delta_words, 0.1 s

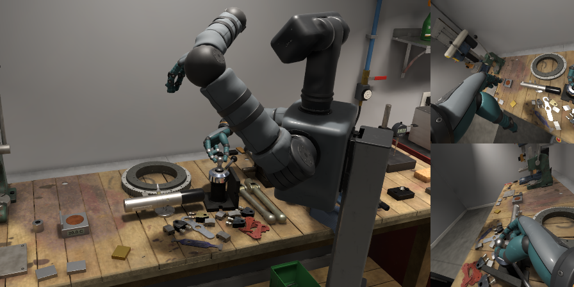R 47 651 1384, 23 56 -80, -96 0 -28, 10, tips 15 29 124, 15 64 125, 7 45 63, -10 42 56, -22 42 51. L -39 344 1156, 0 100 0, 92 0 -39, 96, tips 15 12 123, 21 -106 124, 4 -106 125, -13 -107 122, -28 -104 102. Camera 1683, 2 39 92, 100 -5 0

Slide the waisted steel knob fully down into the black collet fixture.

R right 1 down 8 close 10t502520494i503481493m500500500r500499501l500500500 L right 0 tipaway 0
